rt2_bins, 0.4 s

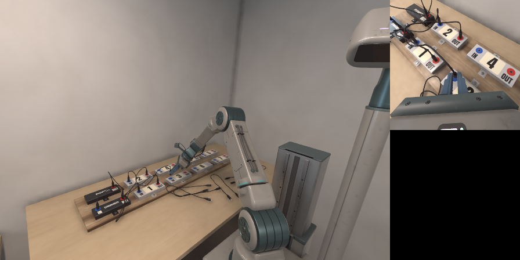R -41 -618 84, 47 -42 -78, -66 -75 1, 10. Base. Camera 504 187 646, -63 -72 -30, -76 65 4

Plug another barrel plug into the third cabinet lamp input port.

0 129 128 125 128 126 128 255 128 128 128
